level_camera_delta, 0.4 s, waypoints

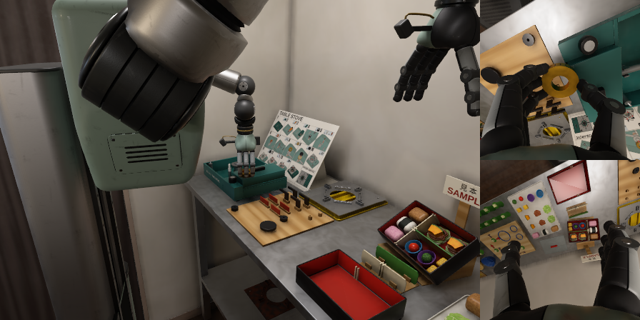R 347 98 557, 0 100 0, -20 0 98, 126, tips 0 -75 145, 23 74 147, 0 74 147, -23 74 147. L 12 447 1104, 0 100 -1, -2 1 100, 51, tips 0 35 144, 23 -24 147, 0 -34 146, -23 -25 146. Base. Camera 1432, -1 34 94, 100 3 0

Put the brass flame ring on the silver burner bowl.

R501500501500500500500 L478494647500496500486t500479494i500513497m500512498r500511497 B500500500
